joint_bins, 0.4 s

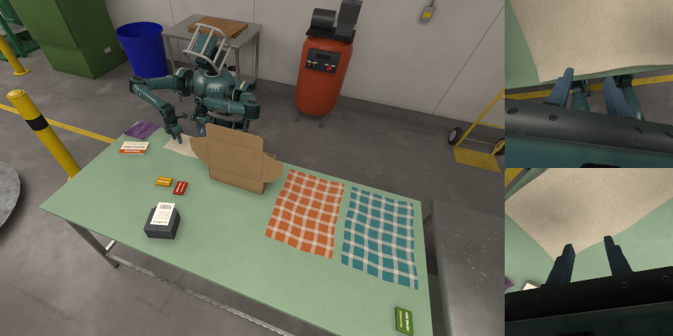R joints 110 20 -100 91 -68 87 89, 442 -37 898, -7 2 -100, 34 94 0, 44. L joints 111 30 -93 128 98 -83 78, 329 56 893, 18 -4 -98, -34 -94 -2, 44. Torso joints 245. Base. Camera 1314 737 1857, -64 -23 -74, -36 93 2

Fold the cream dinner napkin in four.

119 107 133 106 125 134 77 102 130 101 123 119 120 127 197 102 128 128 128 128
